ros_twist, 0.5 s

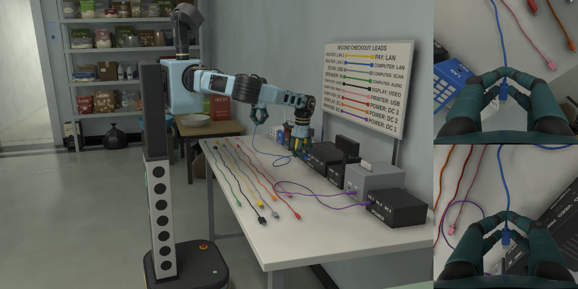R 450 -392 102, -3 3 -100, 88 47 -1, 0, tips 19 -3 131, 19 6 132, -19 13 131, -19 -12 130. L 505 171 116, -3 -3 -100, -67 74 0, 0, tips 18 5 130, 19 -4 131, -19 -16 129, -19 9 129. Base. Camera -251 -1586 560, 26 92 -29, 96 -28 -3

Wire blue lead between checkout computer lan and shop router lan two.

right_twist: {linear: {x: 0.008, y: 0.145, z: -0.004}, angular: {x: 0.00, y: 0.00, z: 0.68}}
right_gripper: {position: 0.000}
right_thumb: {thumb_x: 0.000, thumb_y: 0.000, thumb_z: 0.000}
right_index: {index_x: 0.000, index_y: 0.000, index_z: 0.000}
right_middle: {middle_x: 0.000, middle_y: 0.000, middle_z: 0.000}
right_ring: {ring_x: 0.000, ring_y: 0.000, ring_z: 0.000}
left_twist: {linear: {x: 0.004, y: 0.009, z: -0.041}, angular: {x: -0.01, y: 0.00, z: -0.55}}
left_gripper: {position: 0.000}
left_thumb: {thumb_x: 0.000, thumb_y: 0.000, thumb_z: 0.000}
left_index: {index_x: 0.000, index_y: 0.000, index_z: 0.000}
left_middle: {middle_x: 0.000, middle_y: 0.000, middle_z: 0.000}
left_ring: {ring_x: 0.000, ring_y: 0.000, ring_z: 0.000}
cmd_vel: {linear: {x: 0.000, y: 0.000}, angular: {z: 0.000}}
